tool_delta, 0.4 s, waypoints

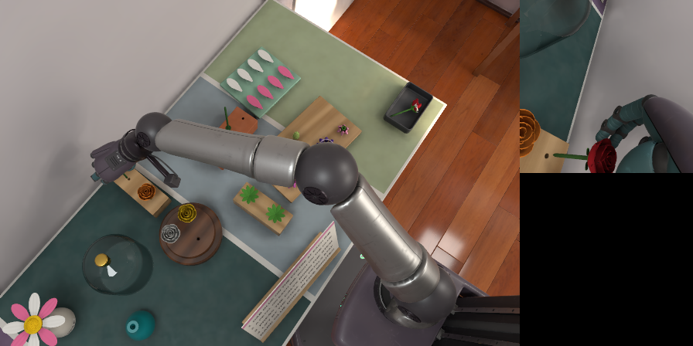R -331 935 314, -25 91 34, -80 0 -60, 36, tips 15 20 124, 24 71 126, 6 73 125, -10 40 64, -22 39 57. Base. Camera 1076, 1 95 31, 100 -1 0

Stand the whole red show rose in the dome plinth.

R508490421495499489485t500503500i499498499m500499499r500500500l500500500 B500500500
